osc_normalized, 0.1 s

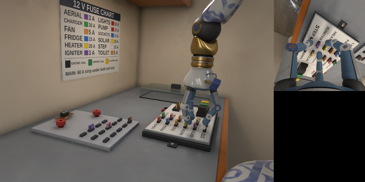R 360 -111 60, 0 3 -100, 97 26 0, 38, tips 0 -28 147, 23 13 147, -23 13 147. Base. Camera 144 435 254, 61 -76 -21, -77 -63 5

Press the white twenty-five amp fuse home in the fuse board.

[-0.003, 0.010, -0.001, 0.044, 0.010, 0.000, 0.48, 0.000, 0.000, 0.000, 0.000, 0.000, 0.000, 0.000, 0.000, 0.000, 0.000, 0.000, 0.000]
